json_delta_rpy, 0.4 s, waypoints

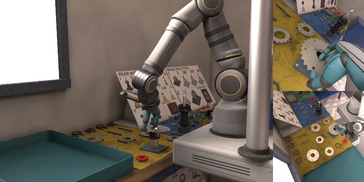R 316 117 879, 19 6 -98, 10 -99 -4, 21, tips 13 16 91, 14 61 92, 5 38 53. Camera -255 859 1147, 64 -76 -13, -77 -64 -1

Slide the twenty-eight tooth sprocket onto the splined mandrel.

{"arm": {"position": {"x": 0.0, "y": 0.1, "z": 0.3}, "grip": 0.32, "thumb": {"thumb_x": -0.7, "thumb_y": -3.3, "thumb_z": 0.0}, "index": {"index_x": -1.0, "index_y": 3.3, "index_z": 0.2}, "middle": {"middle_x": 0.0, "middle_y": 0.0, "middle_z": -0.1}}}
